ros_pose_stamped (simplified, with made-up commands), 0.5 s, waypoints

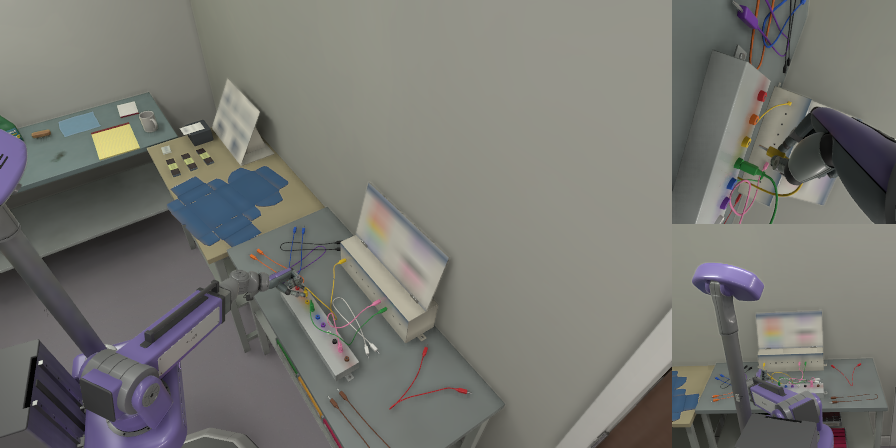R 571 314 103, 66 -62 -41, 69 73 0, 0, tips 18 39 122, 16 60 122, 7 32 70, -8 29 64, -17 31 56. Base. Camera 400 -661 1392, 21 68 -70, 95 -32 -3
pose: {position: {x: 0.5709, y: 0.3139, z: 0.1031}, orientation: {x: 0.311, y: 0.780, z: -0.199, w: 0.505}}
gripper: {position: 0.0000}
thumb: {thumb_x: 0.0176, thumb_y: 0.0392, thumb_z: 0.1223}
index: {index_x: 0.0161, index_y: 0.0598, index_z: 0.1218}
middle: {middle_x: 0.0070, middle_y: 0.0324, middle_z: 0.0699}
ring: {ring_x: -0.0079, ring_y: 0.0287, ring_z: 0.0638}
little: {little_x: -0.0172, little_y: 0.0311, little_z: 0.0565}
base: {forward: 0.0000, left: 0.0000, turn_left: 0.000}

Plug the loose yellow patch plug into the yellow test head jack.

pose: {position: {x: 0.5722, y: 0.3134, z: 0.0973}, orientation: {x: 0.312, y: 0.780, z: -0.199, w: 0.504}}
gripper: {position: 0.0001}
thumb: {thumb_x: 0.0176, thumb_y: 0.0522, thumb_z: 0.1173}
index: {index_x: 0.0181, index_y: 0.0478, index_z: 0.1188}
middle: {middle_x: 0.0070, middle_y: 0.0323, middle_z: 0.0699}
ring: {ring_x: -0.0087, ring_y: 0.0292, ring_z: 0.0629}
little: {little_x: -0.0162, little_y: 0.0311, little_z: 0.0565}
base: {forward: 0.0000, left: 0.0002, turn_left: 0.000}
